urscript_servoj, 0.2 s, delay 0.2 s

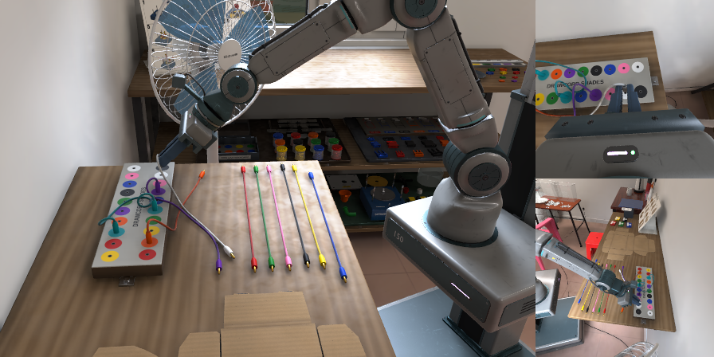R joints 28 24 4 100 9 11 -13, 662 -261 64, 66 -24 -71, -34 -94 0, 8. Torso joints 305. Camera 869 646 545, -38 -78 -50, -90 43 2
servoj([0.4838, 0.4176, 0.0708, 1.7489, 0.1579, 0.1998, -0.2301])
rq_move(235)
set_torso([0.305])

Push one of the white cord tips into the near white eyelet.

servoj([0.5014, 0.4223, 0.0919, 1.7642, 0.1668, 0.1758, -0.2400])
rq_move(254)
